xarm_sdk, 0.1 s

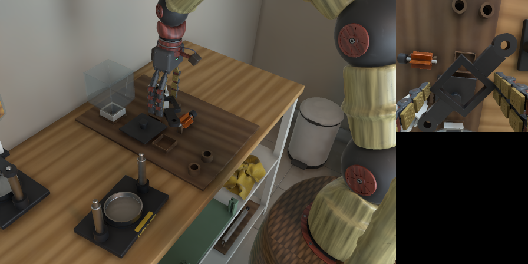R 645 -89 983, -2 10 -99, -30 95 10, 102. Camera -21 565 1674, 48 -59 -65, -74 -67 6
arm.set_servo_cartesian([645.2, -89.1, 983.3, 174.3, 0.9, -162.6])
arm.set_gripper_position(656)

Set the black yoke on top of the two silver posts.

arm.set_servo_cartesian([615.7, -46.2, 995.6, 175.1, -0.3, -170.6])
arm.set_gripper_position(593)
